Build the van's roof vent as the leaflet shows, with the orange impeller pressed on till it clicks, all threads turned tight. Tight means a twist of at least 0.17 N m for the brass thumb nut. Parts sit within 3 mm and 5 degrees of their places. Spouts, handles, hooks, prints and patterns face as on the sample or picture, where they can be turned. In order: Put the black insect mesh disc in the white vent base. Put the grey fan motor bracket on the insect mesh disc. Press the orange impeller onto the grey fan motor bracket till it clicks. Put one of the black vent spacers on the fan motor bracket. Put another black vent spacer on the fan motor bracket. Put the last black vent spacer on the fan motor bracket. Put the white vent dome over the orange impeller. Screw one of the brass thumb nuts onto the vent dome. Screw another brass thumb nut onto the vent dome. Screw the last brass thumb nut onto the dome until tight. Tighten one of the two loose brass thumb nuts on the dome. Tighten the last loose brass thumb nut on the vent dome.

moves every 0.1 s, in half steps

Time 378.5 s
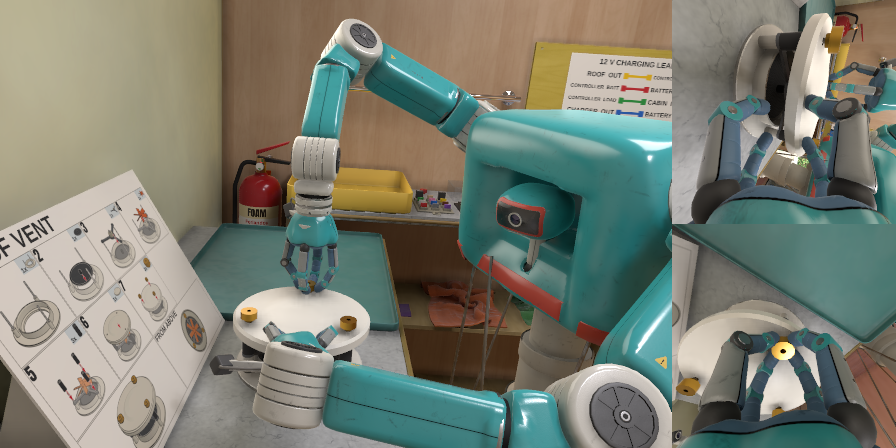C517 R494585452499600499596501471017t500484623i515500623m500514623r484500623e509491509 L495593404499543590429436529052t500536623i529500622m500471622r461500623e568573351

R497500500499596499500 Lt500493499i496500499
R497502500499596499500 Lt500494499i499500500m500501500r509500499
R499502501501594499500 Lt500495500i501500501m500499501r508500499
R499502501501588499500 Lt500496500i503500501m500497501r507500500
R499502501500558500500 Li503500501m500497501r506500500
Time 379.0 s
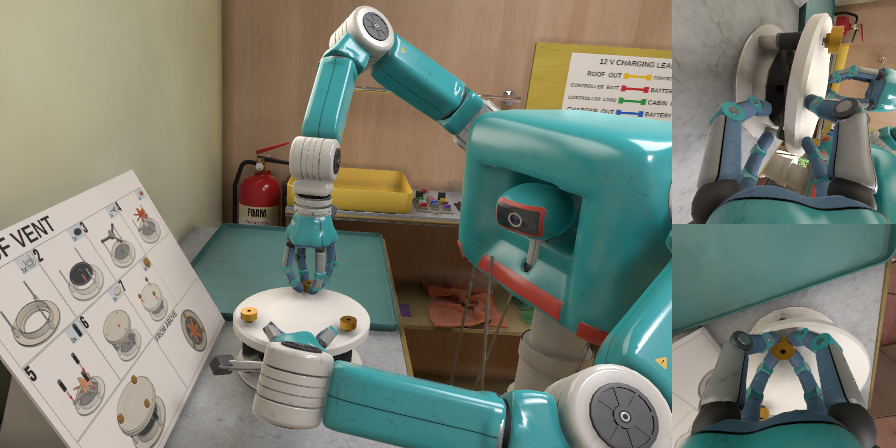C517 R494585452499600499536499407017t500484623i515500623m500514623r484500623e513485504 L495593404499543590429436529050t500536623i527500622m500473622r461500623e567573351

Lt500497500i504500501m500496501r505500500
Lr504500500
hold
R499502501501506499500 Lt500495499i499500499m500501499r507500499
R499502501501540499500 Lt500494499i497500499m500503499r508500499
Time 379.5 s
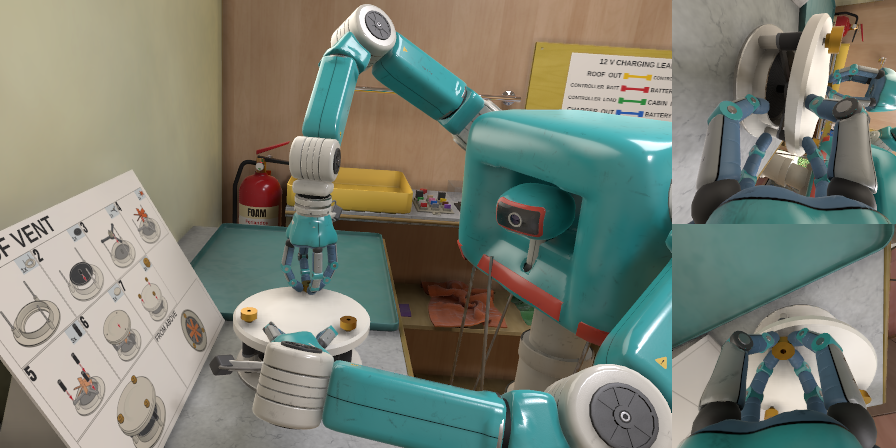C517 R494585452499600499527499404017t500484623i515500623m500514623r484500623e513485503 L495593404499543590429436529053t500537623i529500622m500471622r460500623e567573351

R499502501500568500500 Lt500493499i496500499m500504499r509500499
R499502501500552500500 Li496500499m500504499r511500498
R500502503500522500500
Lt500494499i500500499m500501500r509500499
Lt500496499i503500500m500497500r507500499
Rt500512494i481501490m499482490r519501490 Lt500497499i505500501m500495501r505500499
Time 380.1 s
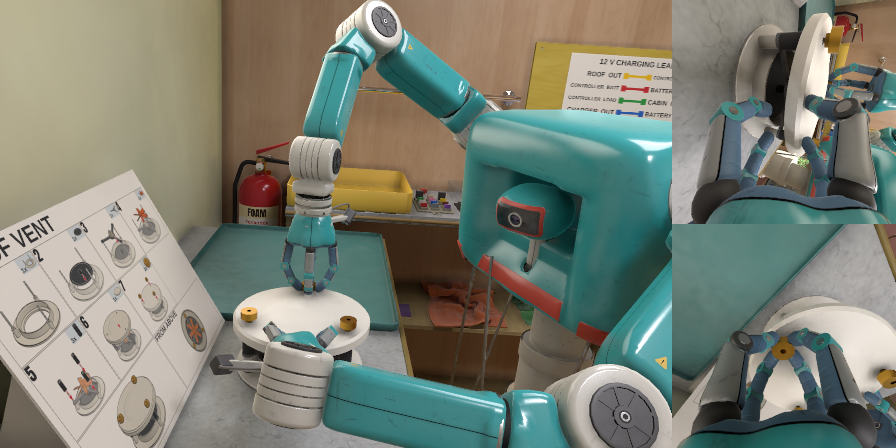C517 R494585451498600499498498400017t500484623i515500623m500515623r484500623e516482500 L495593404499543590429436529049t500536623i526500621m500474621r461500623e567573351

R499502501501498499500t500504498i493500497m500493497r507500497
R500502503501496499500t500499500i501500500m500501500r499500500 Lt500494499i499500500m500501500r508500499
R500502503500500500500t500498500i502500500m500502500r498500500 Lt500493499i496500499m500504499r511500499
R500502503500504500500t500497500i503500500m500503500r497500500
R499498501t500496500i504500500m500504500r496500500 Lt500493499
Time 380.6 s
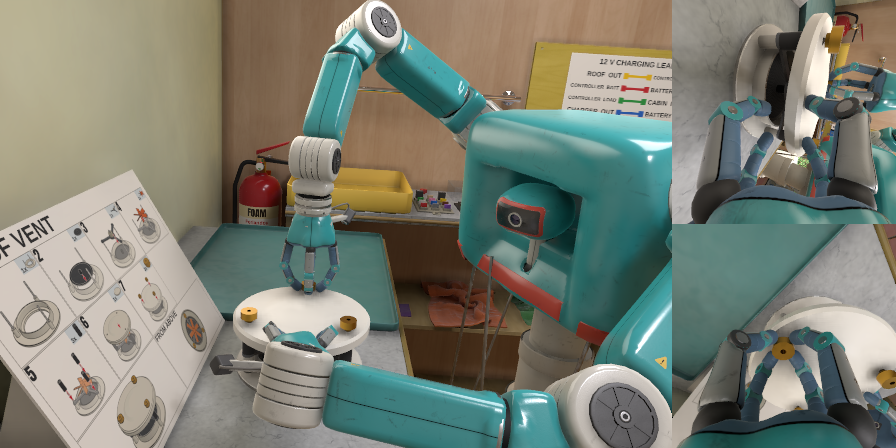C517 R494585452499600499498499400022t500481623i518500624m500516622r482500623e515483500 L495593404499543590429436529049t500536623i527500621m500474621r461500623e567573351

R499490501t500493500i508500500m500510501r492500500
R497472497500498500500t500495500m500511501r494500500
R496458493500490500500m500507500
R491454487500470500500i502500500m500502500
R487462482500446500500
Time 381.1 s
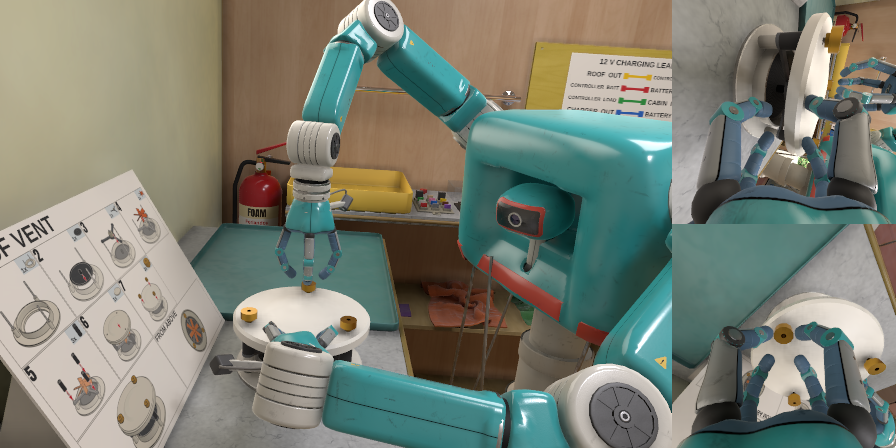C517 R493578450499600499507499400038t500475623i525500624m500526623r475500623e516480502 L495593404499543590429436530048t500536623i526500621m500474621r461500623e567573351

R485474481500422500500m500499500
R487486482500406500500
R488490481500396500500
R487492482499394501500
R487494482499394501500
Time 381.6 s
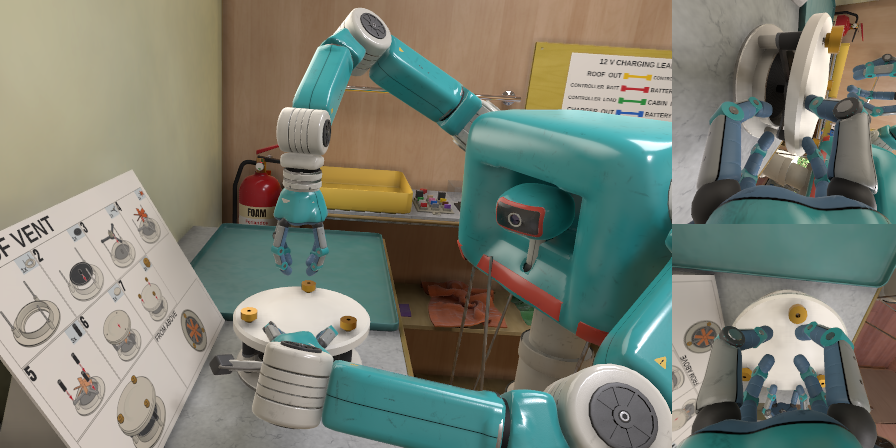C517 R490574446499600499574500432037t500475623i525500624m500526623r475500623e511487506 L495593404499543590429436530048t500536623i526500621m500474621r461500623e567573351

R487494482499394501500
R488494481500394503500 Lr510500498
R488496484501396501500
R489498483500394500500 Lt500494499
R487496482500394500500e492524491
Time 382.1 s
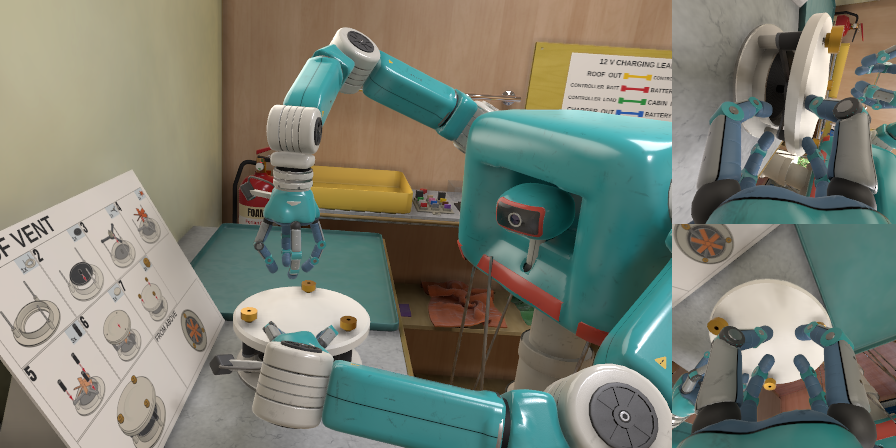C517 R486573441499600499595501532037t500475623i525500624m500526623r475500623e507496506 L495593404499543590429436530048t500536623i526500621m500474621r461500623e567573351

R487496482499394501500 Lr510500499
R488496481499394501500 Lt500493499
R489498483499394501500
R487498482500394503500
R487500482500394503500
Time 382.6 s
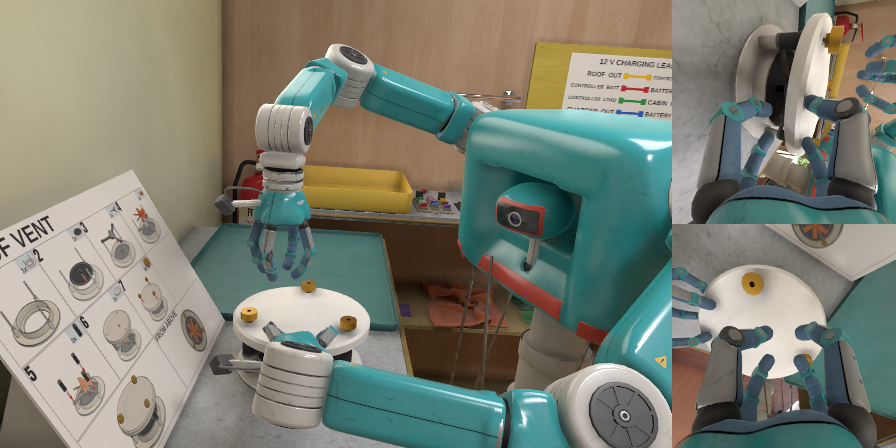C517 R483573437499600498536502593037t500475623i525500624m500526623r475500623e505502503 L495593404499543590429436530048t500536623i526500621m500474621r460500623e567573351

R488500481500394500500
R488500484500394500500
R488500484500394503500
R488500481500394503500
R488500481500394500500
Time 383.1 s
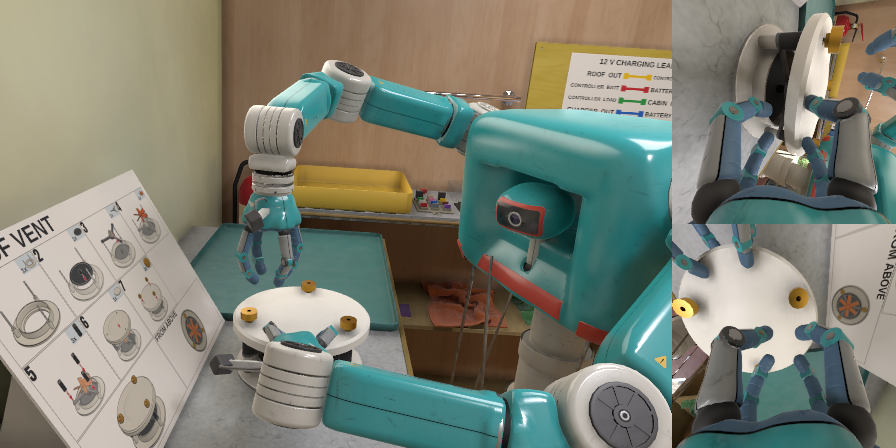C517 R479573432499600499435500576037t500475623i525500624m500526623r475500623e505509499 L495593404499543590429436530048t500536623i526500621m500474621r461500623e567573351

R488502481500394500500e505516479 Lt500494499
R488502484499394501500 Lm500499500
R488502484500394503500
R488504484500394503500
R488504481500396500500
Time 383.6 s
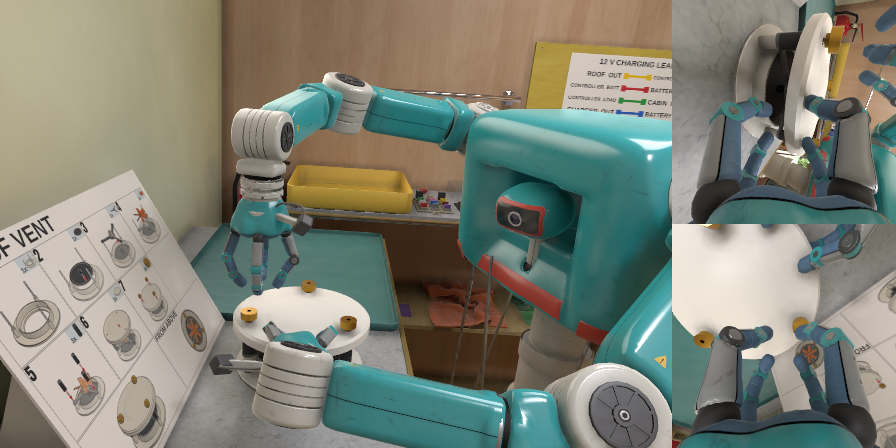C517 R476574427499600499401498489037t500475623i525500624m500526623r475500623e506514493 L495593404499543590429436530049t500536623i526500621m500474621r460500623e567573351

R487506480500402500500 Lt500493499m500501500
R484510480499422501500
R484512480500444503500
R491508487501470501500
R497502494500488500500
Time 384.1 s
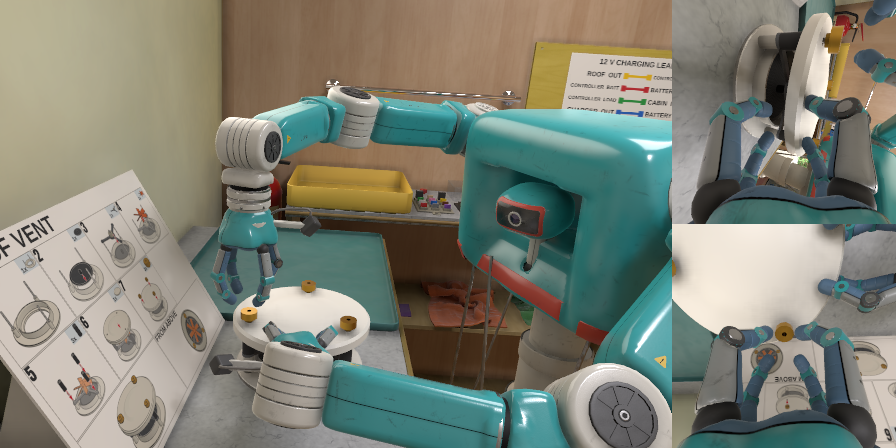C517 R473577422499600499425498433037t500475623i525500624m500526623r475500623e509519485 L495593404499543590429436530048t500536623i526500621m500475621r460500623e567573351

hold
Lt500494499
R500498500500500500500 Li501500501m500499501r509500499
R501504499500490500500
R503512500500476500500
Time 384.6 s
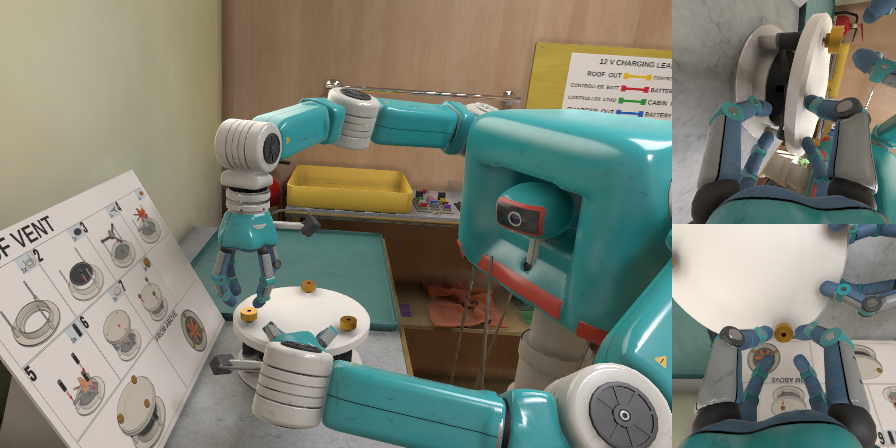C517 R472577422499600499428498430037t500475623i525500624m500526623r475500623e509519485 L495593404499543590429436530049t500536623i527500622m500474622r460500623e567573351

R504522502500468500500 Lt500495500i501500500m500499500r508500499
R504528502500466500500 Li501500500m500498500
R503526500500476500500 Lt500496500i502500500r507500499
R501520499 Lm500498500r506500499
R500512500 Lr507500499
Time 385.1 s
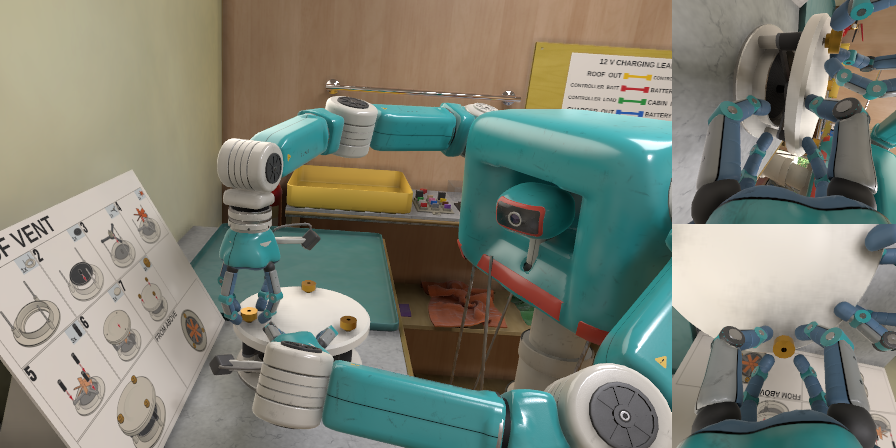C517 R473584422499600499446499416037t500475623i525500624m500526623r475500623e509523485 L495593404499543590429436529052t500537623i528500622m500472622r460500623e568573351

Lt500494499i498500500m500502500r509500499
Lt500493499i496500499m500504499r511500499
hold
Rt500504500i495500500m500496500r504500500
R499498501500504500500t500505500i494500500m500495500r505500500 Lt500494499i501500500m500499500r509500499
R499498501500510500500t500505500i494500500m500495500r505500500 Lt500496499i503500501m500497501r507500499
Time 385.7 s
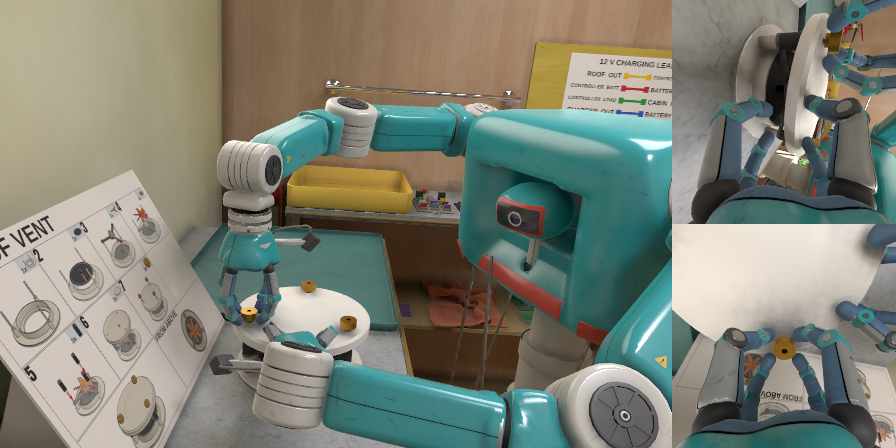C517 R473584422499600499445498417032t500478623i522500624m500523623r477500623e509523486 L495593404499543590429436529048t500536623i525500621m500475621r461500623e568573351

R500498500501522501500t500505500i494500500m500495500r505500500 Li505500501m500496501r506500499
R500498500501536501500t500505500i494500500m500495500r505500500 Lt500497500m500496501r505500500
R500498500500566500500t500505500i494500499m500495500r505500500 Lt500495499i501500500m500499500r508500499
R500500500499596499500t500505500i498500499m500495500r505500500 Lt500493499i496500499m500504499r511500498
R500500500499612499500t500500499m500499500r506500500 Lm500504499
